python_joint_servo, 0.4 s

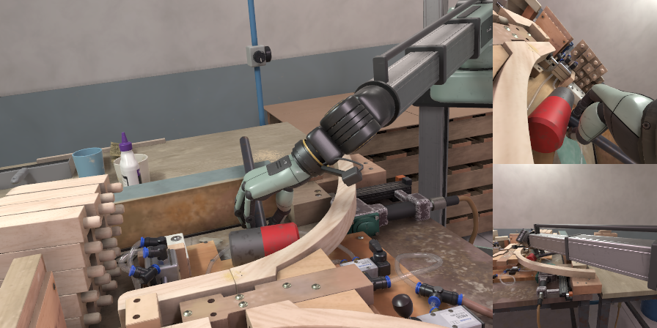R joints 5 85 224 233 -50 -62 57, 976 -213 45, -3 -33 -94, 63 -74 24, 8, tips 16 31 124, 21 54 126, 4 55 125, -12 57 121. Torso joints 627. Camera 1608 200 416, -79 -53 -32, -52 85 -10
arm.servo_j([0.086, 1.478, 0.224, 0.233, -0.871, -1.082, 0.996])
arm.gripper.move(0.008)
arm.move_thumb(0.016, 0.031, 0.124)
arm.move_index(0.021, 0.054, 0.126)
arm.move_middle(0.004, 0.055, 0.125)
arm.move_ring(-0.012, 0.057, 0.121)
torso.move(0.627)

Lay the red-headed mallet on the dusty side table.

arm.servo_j([0.133, 1.588, 0.202, 0.211, -0.820, -1.120, 0.897])
arm.gripper.move(0.000)
arm.move_thumb(0.017, 0.051, 0.117)
arm.move_index(0.020, 0.042, 0.121)
arm.move_middle(0.004, 0.049, 0.122)
arm.move_ring(-0.012, 0.055, 0.121)
